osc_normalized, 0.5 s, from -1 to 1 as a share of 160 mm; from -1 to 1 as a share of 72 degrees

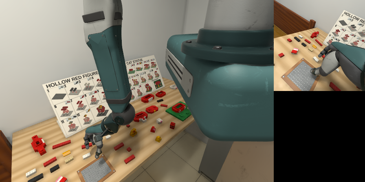R 145 462 81, -25 21 -95, 60 80 1, 32, tips 15 14 124, 15 79 125, 6 44 74. Base. Camera -198 259 533, 88 4 -47, 3 -100 -3

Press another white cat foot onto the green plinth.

[-0.374, 0.516, -0.166, -0.026, -0.029, 0.144, 0.34, 0.000, 0.000, 0.000, 0.000, 0.000, 0.000, 0.000, 0.000, 0.000, 0.000, 0.000, 0.000]
